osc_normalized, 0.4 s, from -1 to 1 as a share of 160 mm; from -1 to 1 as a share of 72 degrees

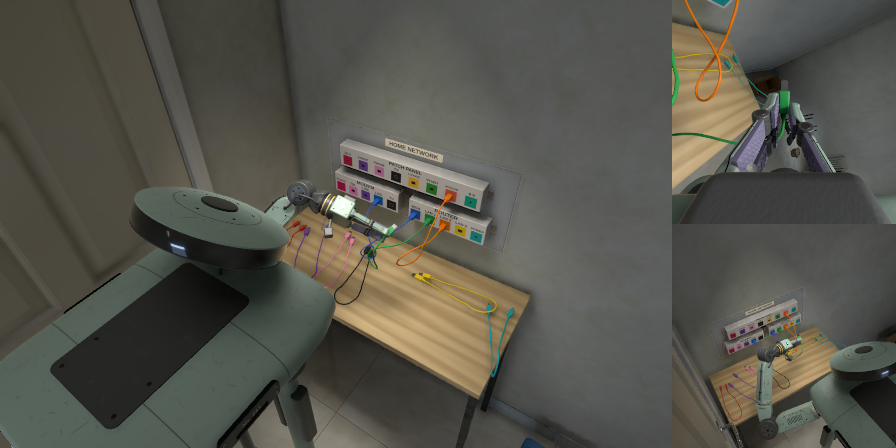R 602 -31 324, 20 -93 -30, -35 -35 87, 12. Base. Camera -167 -499 1123, 59 48 -65, 59 -81 -6

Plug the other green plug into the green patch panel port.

[0.634, 0.004, 0.026, -0.230, 0.224, 0.064, 1.00, 0.000, 0.000, 0.000]
